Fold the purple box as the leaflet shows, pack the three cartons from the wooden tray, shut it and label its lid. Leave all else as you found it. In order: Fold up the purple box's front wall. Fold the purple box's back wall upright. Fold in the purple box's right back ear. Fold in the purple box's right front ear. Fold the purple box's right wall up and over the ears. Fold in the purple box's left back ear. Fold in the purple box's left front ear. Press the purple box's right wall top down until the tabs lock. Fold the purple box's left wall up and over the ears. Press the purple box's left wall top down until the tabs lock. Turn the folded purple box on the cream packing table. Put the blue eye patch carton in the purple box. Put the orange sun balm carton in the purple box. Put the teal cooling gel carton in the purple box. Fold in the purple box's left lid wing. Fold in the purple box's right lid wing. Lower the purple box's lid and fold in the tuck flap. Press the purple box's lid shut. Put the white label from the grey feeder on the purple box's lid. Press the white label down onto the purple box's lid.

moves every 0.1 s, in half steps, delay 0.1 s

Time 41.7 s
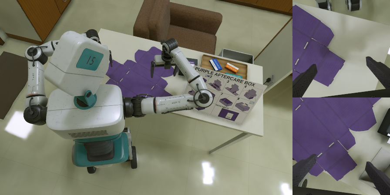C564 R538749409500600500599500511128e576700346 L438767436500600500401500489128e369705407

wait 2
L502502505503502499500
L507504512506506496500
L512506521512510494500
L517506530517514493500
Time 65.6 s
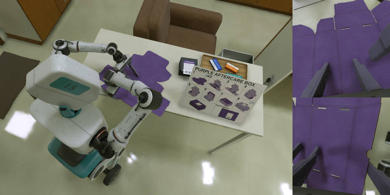C564 R476778400516596523446528420128e514683336 L495789424555575463444500417060e384736446

R526478539487500509500 L497532501495500493500
R528490543483500512500 L497532501492500489500
R529500545482500514500e506534529 L497530501491500487500
R531508546482500514500e501536534 L496528500489500486500
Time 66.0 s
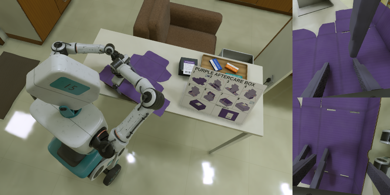C564 R481775408508599510445513417128e516689341 L496789424563565458444500417060e379742446

R531514546489500510500 L493526501488500483500
R530518543493500505500 L495524502488500483500
R528526543 L495520502489502486500
R526530539 L495516502492500489500
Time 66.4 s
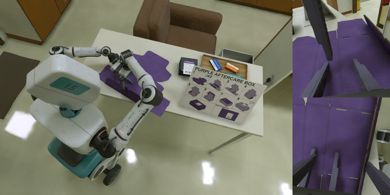C564 R487779417502600502445503417128e515697348 L495788425572549452445500417060e372752444

R518522527 L496514503495500493500
R511510514 L497512501
hold
L500512500501500503500
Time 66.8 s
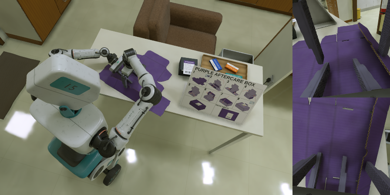C564 R489781420501600502445502417128e515699350 L495788425575545451445500417060e371755444

hold
hold
hold
hold
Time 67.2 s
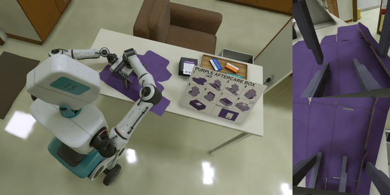C564 R489781420501600502445503417128e515699350 L495788425575544451445500417060e371755443

R492506489509500495460 L484502510
R479506470513500491460 L467492522500500500500
R463510444518500486460 L453474533499500497500
R452508430523500484500e495438451 L441460538497502496500
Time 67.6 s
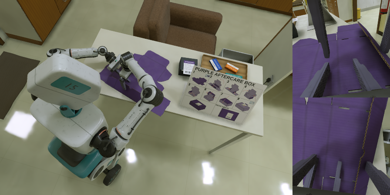C564 R485782414507599511445513417113e517693345 L488786429575544451445500417060e365754444

R447504421522500486460 L437458543496500498500
R450504425520500487460 L440462542494498499500
R459504438516500490460 L449466537484498506500
R468502456511500492460 L455472534476496513500
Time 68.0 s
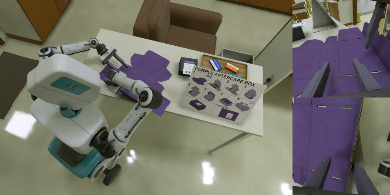C564 R475783398517595527447532421034e511681337 L475777438575541448446494416060e355751443

R484502477504500495466 L461476535472494516500
L462480533471494519500
L463480531471494519500e498480504
R500500500 L464478529469494518500
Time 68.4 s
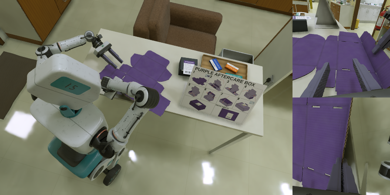C564 R473783395519594529448535422002e509679336 L466772445573539443452469418060e354747443

L463480531469494518500
R499498497 L466480530471494519500
R502484492 L469482527470492521500
R503464484 L474484521470492521500
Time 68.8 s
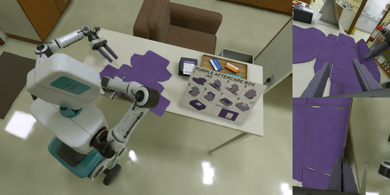C564 R473781395519594529448534422002e510678335 L458767452570535438463443426060e354745444

R505442476498498504500 L484490510469494518500
R507424472497496507500e532488429 L496494500469494518500
R507416472495490515500e546502422 L502496496471494519500
R504414478491484522500e554520429 L502496496471494519500
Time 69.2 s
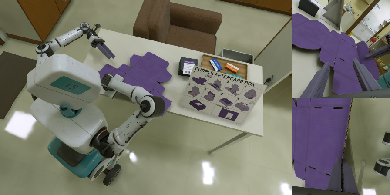C564 R474766389512595527450529419002e517677321 L456765453569530434477423441060e356745444

R507416481490482524500 L502498496471494519500
R506418483490482524500 L502498496469492518500
R502432486494484522500 L499496497469492518500
R503454490496490513500 L499496497471494519500
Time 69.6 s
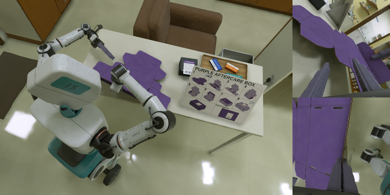C564 R475748385490597521457515411002e527683310 L456765452569524431492409460060e357745445

R502478496497496505500 L502496496471494519500
R500492500499498502500 L502496496469492518500
L500498496469492518500e496498500
L499498497472494517500
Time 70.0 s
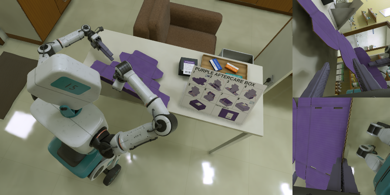C564 R475745384487597520459513410002e528684310 L457764451569517430508402483060e357746444

L501496498472494517500
L502496496471494519500
L500496496469492518500
L500496496471492519500
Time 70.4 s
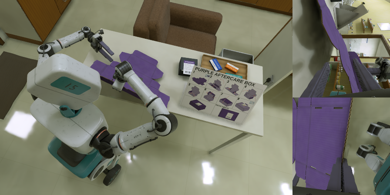C564 R475745384487597520459513410002e528684310 L457763450571511431522403507060e356746444

L501498498477494516500
L501498498484498510500
L500500500491498505500
hold
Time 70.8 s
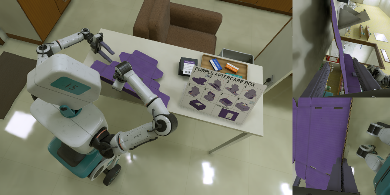C564 R475745384487597520458513410002e528684310 L457762450572508431529407521060e355746444

L500500500500500500500
hold
L502502496
L512504488
L527506475
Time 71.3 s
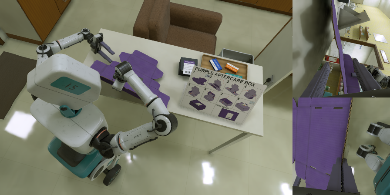C564 R475745384487597520458513410002e528684310 L457763449572508432529407521060e355747444

L542508458497502501500
L555510446
L559508442500500500500
L558506444e519500502
